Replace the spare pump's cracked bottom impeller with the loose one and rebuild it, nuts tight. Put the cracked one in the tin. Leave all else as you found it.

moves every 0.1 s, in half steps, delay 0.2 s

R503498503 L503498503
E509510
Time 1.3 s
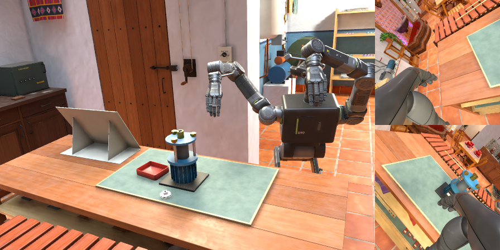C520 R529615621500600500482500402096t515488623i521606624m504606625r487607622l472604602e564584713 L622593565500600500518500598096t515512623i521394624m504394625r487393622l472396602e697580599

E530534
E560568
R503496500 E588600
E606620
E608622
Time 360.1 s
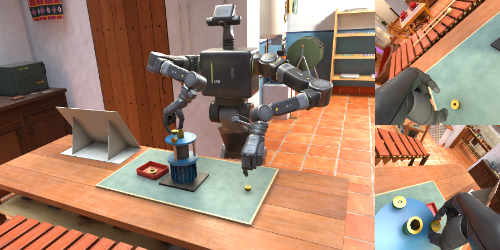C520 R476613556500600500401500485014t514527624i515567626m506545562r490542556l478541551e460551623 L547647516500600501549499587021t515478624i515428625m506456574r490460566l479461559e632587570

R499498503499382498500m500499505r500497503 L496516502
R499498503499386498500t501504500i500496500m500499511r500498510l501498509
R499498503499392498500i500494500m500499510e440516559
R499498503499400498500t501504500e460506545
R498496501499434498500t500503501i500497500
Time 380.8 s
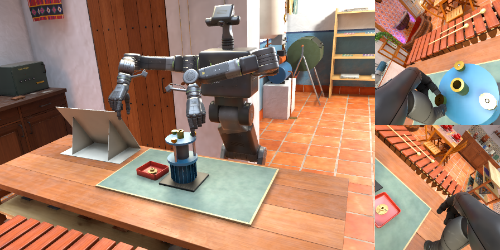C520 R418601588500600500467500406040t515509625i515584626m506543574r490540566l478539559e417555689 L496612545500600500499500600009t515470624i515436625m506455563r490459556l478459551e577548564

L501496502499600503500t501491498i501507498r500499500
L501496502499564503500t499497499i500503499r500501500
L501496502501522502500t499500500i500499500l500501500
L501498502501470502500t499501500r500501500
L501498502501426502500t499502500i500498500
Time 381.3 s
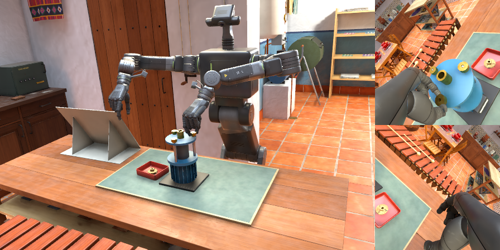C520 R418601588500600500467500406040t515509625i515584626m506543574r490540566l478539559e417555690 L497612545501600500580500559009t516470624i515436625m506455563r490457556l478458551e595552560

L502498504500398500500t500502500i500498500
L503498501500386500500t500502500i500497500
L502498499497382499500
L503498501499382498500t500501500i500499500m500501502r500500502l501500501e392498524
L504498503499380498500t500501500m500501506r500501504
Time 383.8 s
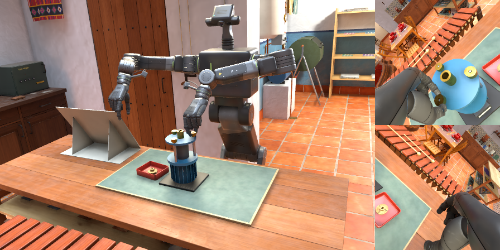C520 R418601588500600500467500406040t515509625i515584626m506543574r490540566l478539559e417555690 L496612546501600500569500573008t516469624i516435625m507456564r490459558l479459552e592551561

L502498499501454502500t500502500i500499500
L502498499503416501500t500502500i500498500
L502498499500394500500t500503500i500498500
L502498499500384500500t500502500i500498500
L502498499500380500500
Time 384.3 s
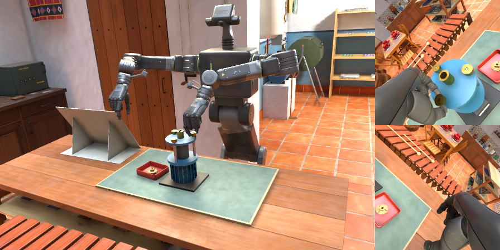C520 R418601588500600500467500406040t515509625i515584626m506543574r490540566l478539559e417555690 L497612546500600500564500577012t516472624i515434625m507456565r490459559l478460553e591551561

L501498502500380500500t500501500m500501504r500500502l500500502e388502526
L503498501499380498500t500502500m500500506l500500503
L503498501499382498500t499499500i500501500m499500509r500501507l501501506
L504500503502380499500t499496500i500504500l501501505e399522543
L504498503502386499500
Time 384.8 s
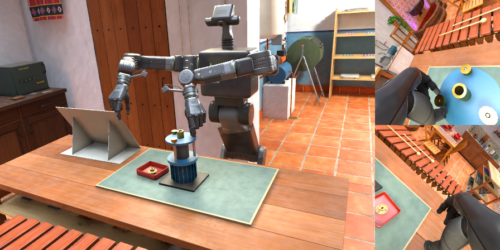C520 R418601588500600500467500406040t515509625i515584626m506543574r490540566l478539559e417555690 L496612545499600500468500595015t516474624i515432625m507457568r490459560l478460554e567551566

L504496503499424498500t500496500i500504500m500500501
L504498504499468498500t501501500i500502500
Lt500497499i500504499m500500499
Lt501493498i501508498m500500497r500500498l500499498
Lt501491498i501509497r500500497l501500497
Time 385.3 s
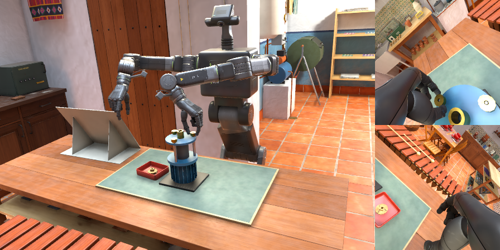C520 R418602588500600500467500406040t515509625i515584626m506543574r490540566l478539559e417555690 L496612545500600499411500546011t515471624i515434626m506457574r490460566l479461559e550556574

Lt500495499i500505499m500500497
L503498501500506500500t500496499i500503499m500500497r500500497l500500498
L503498501500542500500m500500497r500500497l500500498
L503498501501586502500t500497499m500500497e560472468
L505498502501610502500i500505499r499499498l500499498
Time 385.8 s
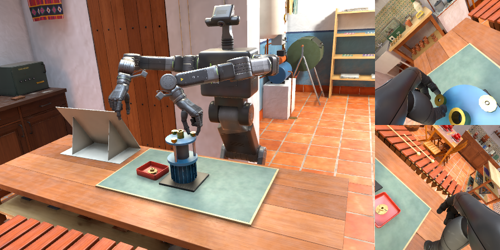C520 R418601588500600500467500406040t515509625i515584626m506543574r490540566l478539559e417555690 L496612545500600499412500547010t516471624i515435625m506456570r491460563l479461556e550556574

L505498502500616500500t499496500i501506499m500499498e591464466
L504498500500618500500t499495499i501507499m500499498
L503498501500616500500t499493498i501507498m500499497r500499498l500499498
L503498501500616500500t499492498i501508498e602500476
L503498501501616502500t499491497m500500498r500499498l500499498
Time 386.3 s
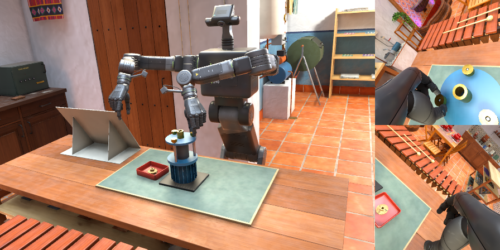C520 R418601588500600500467500406040t515509625i515584626m506543574r490540566l478539559e417555690 L496612545500600500483500598010t516471624i515436625m506456567r490459560l479460554e570549565

L503496501501610502500i502509497m500500498r500499498e588512488
L503498501501602502500t499490497i502510497l500499499e566508494
L502496499499578503500t500495499i501506499m500500499
L502496499499540503500t500501500i499500500m500500501r500501501l500500501
L502496499501490502500t500501500i499499500l500501501
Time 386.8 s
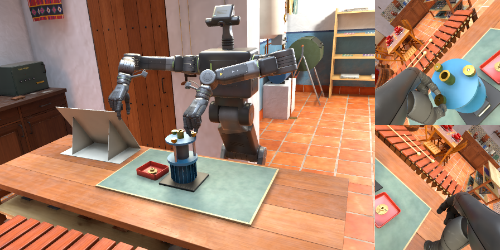C520 R418601588500600500467500406040t515509625i515584626m506543574r490540566l478539559e417555690 L496612546501600500566500575009t516469623i516436625m506455563r490458557l478459552e593550561

L503498501503440501500t500502500i500498500
L503498501501406502500t500502500i500498500
L500498500500392500500t500502500i500498500
L500498500500386500500
L500498500500380500500t500501500m500500502r500500501l501500501e391496523
